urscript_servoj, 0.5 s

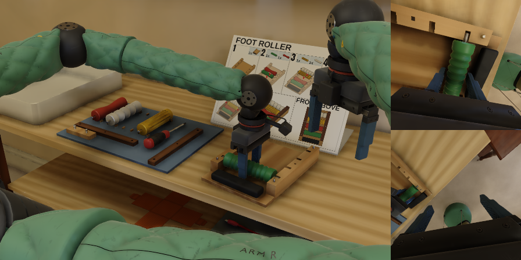R joints 134 78 -114 116 -75 102 -113, 603 -497 249, 1 0 -100, -48 -88 -1, 110. L joints 97 2 -100 83 98 -81 -15, 738 -260 35, 0 0 -100, -100 9 0, 49. Torso joints 464. Base. Camera -125 -674 611, 75 50 -44, 56 -83 0
servoj([2.3303, 1.3565, -1.9922, 2.0266, -1.3013, 1.7818, -1.9807]) # right
rq_move(0) # right
servoj([1.7016, 0.0380, -1.7398, 1.4567, 1.7160, -1.4180, -0.2686]) # left
rq_move(141) # left
set_torso([0.464])
set_base([0.000, 0.000, 0.0000])

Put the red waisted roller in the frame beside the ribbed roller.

servoj([2.3312, 1.3555, -1.9915, 2.0268, -1.3004, 1.7829, -1.9796]) # right
servoj([1.7629, 0.0808, -1.7067, 1.4888, 1.7615, -1.4629, -0.2164]) # left
set_base([0.000, 0.000, 0.0004])
